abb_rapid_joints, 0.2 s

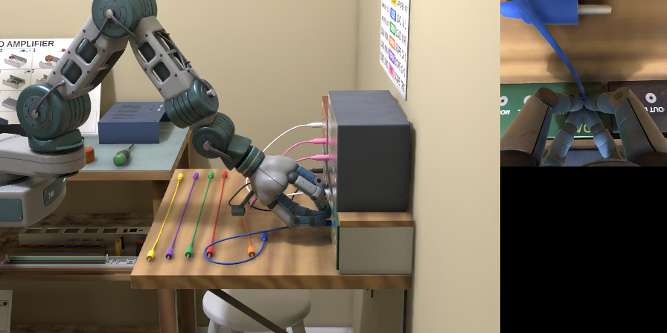R joints 24 -4 34 118 -16 -22 -62, 747 -168 49, 79 -2 -61, 45 68 57, 4, tips 0 -13 155, 15 0 156, 0 9 154, -9 0 154. Torso joints 552. Base. Camera 668 -1697 604, -4 96 -29, 100 3 -2
MoveAbsJ [23.6,-3.7,34.0,117.8,-15.9,-22.1,-61.5], vmax, fine, tool0;
g_MoveTo 3.8;
Set_thumb [0.0,-13.5,155.1];
Set_index [14.6,0.0,155.5];
Set_middle [0.0,9.4,153.7];
Set_ring [-9.1,0.0,153.9];
Set_torso [551.8];
Set_base [0.0,0.0,0.0];

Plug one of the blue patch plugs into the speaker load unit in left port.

MoveAbsJ [23.8,-3.8,34.1,118.5,-16.2,-23.5,-61.9], vmax, fine, tool0;
g_MoveTo 26.3;
Set_thumb [0.0,-24.5,158.1];
Set_index [24.6,0.0,157.5];
Set_middle [0.0,23.4,157.7];
Set_ring [-24.1,0.0,157.9];
Set_base [0.1,0.0,0.0];
